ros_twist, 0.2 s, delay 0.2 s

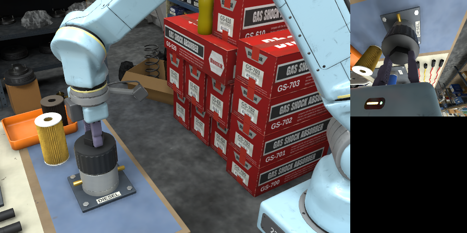R 459 -286 136, 0 0 -100, -4 100 0, 35. Base. Camera 602 270 524, -42 -74 -52, -87 50 0

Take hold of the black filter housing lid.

twist: {linear: {x: 0.030, y: -0.021, z: -0.001}, angular: {x: 0.00, y: 0.00, z: -2.05}}
gripper: {position: 0.001}
cmd_vel: {linear: {x: 0.000, y: 0.000}, angular: {z: 0.00}}
